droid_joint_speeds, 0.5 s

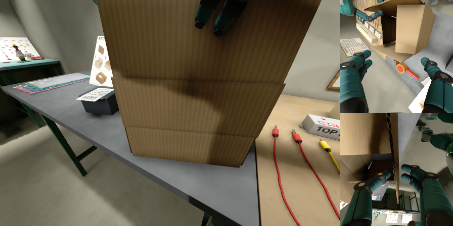R joints 87 47 -47 114 97 -92 -93, 386 -20 275, 3 32 -95, -100 2 -2, 22, tips 0 -20 146, 12 19 147, -12 19 147. L joints 80 53 -25 76 108 -100 -46, 528 159 366, -1 -67 -74, 2 74 -67, 110, tips 0 64 146, 12 -62 147, -12 -63 147. Torso joints 477. Base. Head 7 32. Camera 197 10 252, 84 10 -53, 11 -99 0

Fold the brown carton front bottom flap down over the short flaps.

[0.17, -0.01, 0.10, -0.12, 0.16, -0.13, 0.01, 0.83, 0.000, 0.000, 0.000, 0.000, 0.000, 0.000, 0.000, 0.000, 0.000, 0.00, 0.00, 0.00, 0.00, 0.00, 0.00, 0.00, 0.12, 0.000, 0.000, 0.000, 0.000, 0.000, 0.000, 0.000, 0.000, 0.000, 0.000, 0.000, 0.000, 0.000, 0.00, 0.00]
